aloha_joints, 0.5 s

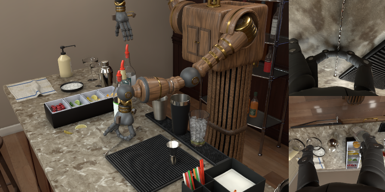R joints -5 145 117 -40 63 107, 435 -370 358, 0 0 -100, 0 100 0, 126, tips 0 -75 145, 23 74 147, 0 74 147, -23 74 147. L joints 51 -7 43 -6 -88 -60, 737 162 4, 12 2 -99, -41 91 -3, 0, tips 0 11 129, 23 -98 134, 0 -5 131, -23 -97 134. Torso joints 926. Camera 1259 1251 762, -47 -79 -41, -85 52 -4
[0.895, -0.125, 0.750, -0.108, -1.531, -1.050, 0.00, 0.000, 0.011, 0.129, 0.023, -0.098, 0.134, 0.000, -0.005, 0.131, -0.023, -0.097, 0.134, -0.093, 2.522, 2.049, -0.706, 1.098, 1.875, 1.00, 0.000, -0.075, 0.145, 0.023, 0.074, 0.147, 0.000, 0.074, 0.147, -0.023, 0.074, 0.147, 0.926]

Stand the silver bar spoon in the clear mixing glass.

[0.802, -0.164, 0.918, -0.132, -1.659, -0.885, 0.00, 0.000, 0.004, 0.125, 0.023, -0.093, 0.137, 0.000, 0.006, 0.124, -0.023, -0.092, 0.138, -0.093, 2.520, 2.049, -0.708, 1.098, 1.876, 1.00, 0.000, -0.075, 0.145, 0.023, 0.074, 0.147, 0.000, 0.074, 0.147, -0.023, 0.074, 0.147, 0.926]
